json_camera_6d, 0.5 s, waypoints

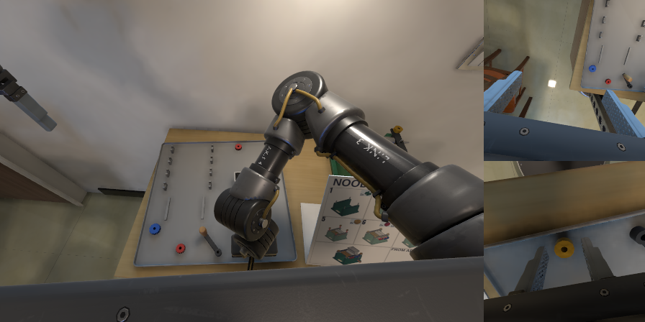R 30 266 593, 1 56 83, -100 2 -1, 46. L -420 -76 382, 0 56 83, 99 10 -7, 110. Base. Head -3 56. Camera 670, 0 -56 -83
{"right": {"position": [0.030, 0.266, 0.593], "rotation": [0.026, 0.830, -0.557, -1.000, 0.024, -0.010], "gripper": 0.046}, "left": {"position": [-0.420, -0.076, 0.382], "rotation": [0.119, -0.823, 0.555, 0.993, 0.098, -0.068], "gripper": 0.110}, "base": [0.000, 0.000, 0.000], "head": [-0.055, 0.977]}

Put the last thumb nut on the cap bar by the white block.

{"right": {"position": [0.030, 0.271, 0.600], "rotation": [0.025, 0.831, -0.556, -1.000, 0.023, -0.011], "gripper": 0.006}, "left": {"position": [-0.420, -0.075, 0.382], "rotation": [0.119, -0.824, 0.555, 0.993, 0.098, -0.068], "gripper": 0.110}, "base": [0.000, 0.000, 0.000], "head": [-0.068, 0.977]}
